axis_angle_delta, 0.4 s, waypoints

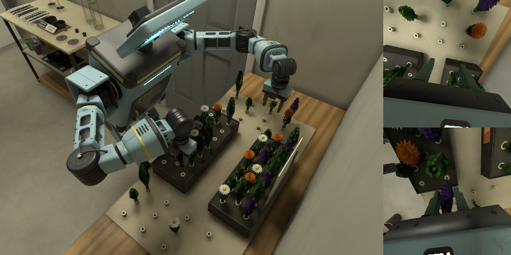R 445 -201 201, -1 0 -100, 100 1 -1, 32. L 593 263 209, -1 0 -100, 100 0 -1, 60. Base. Camera 827 -622 1014, -41 52 -75, 79 61 -1

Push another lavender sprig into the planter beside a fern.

right position: 0.0 0.0 -0.1; gripper: 3.0
left position: 6.8 13.6 -5.6; rotation: 0.67 -0.74 0.09 0.4
base: 0.0 0.0 0.0
